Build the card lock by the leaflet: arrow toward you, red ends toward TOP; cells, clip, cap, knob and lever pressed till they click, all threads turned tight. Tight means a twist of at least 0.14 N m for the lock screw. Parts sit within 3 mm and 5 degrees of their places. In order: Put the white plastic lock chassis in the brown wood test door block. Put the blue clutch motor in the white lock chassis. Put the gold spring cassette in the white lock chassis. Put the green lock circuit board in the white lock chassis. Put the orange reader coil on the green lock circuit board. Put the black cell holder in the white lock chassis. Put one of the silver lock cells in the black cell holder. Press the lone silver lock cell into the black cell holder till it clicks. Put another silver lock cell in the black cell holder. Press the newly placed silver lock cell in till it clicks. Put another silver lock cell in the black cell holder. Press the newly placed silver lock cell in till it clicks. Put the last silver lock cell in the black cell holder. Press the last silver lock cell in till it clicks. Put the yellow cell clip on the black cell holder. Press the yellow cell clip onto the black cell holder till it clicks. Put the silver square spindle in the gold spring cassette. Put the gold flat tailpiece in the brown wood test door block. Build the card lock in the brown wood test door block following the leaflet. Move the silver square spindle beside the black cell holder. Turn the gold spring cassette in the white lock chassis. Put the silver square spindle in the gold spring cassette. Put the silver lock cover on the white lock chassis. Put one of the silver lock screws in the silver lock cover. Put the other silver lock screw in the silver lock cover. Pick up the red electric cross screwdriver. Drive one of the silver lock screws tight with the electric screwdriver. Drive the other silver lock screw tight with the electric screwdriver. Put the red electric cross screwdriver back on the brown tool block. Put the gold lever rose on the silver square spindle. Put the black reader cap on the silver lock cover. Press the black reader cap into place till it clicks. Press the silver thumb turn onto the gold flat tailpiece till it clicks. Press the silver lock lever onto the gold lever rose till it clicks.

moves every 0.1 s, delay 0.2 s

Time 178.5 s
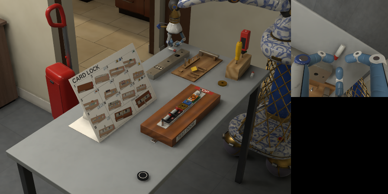C534 R540782799500600500560500580029t500478633i519511633m481511632e618699788

hold
hold
hold
R499500500
hold
hold
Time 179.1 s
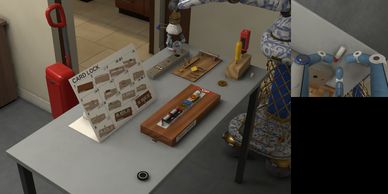C534 R540783799500600500560500580029t500478633i519511633m481511632e618699788

hold
R500506501
R500513503
R500517503
R500515501
R500509500
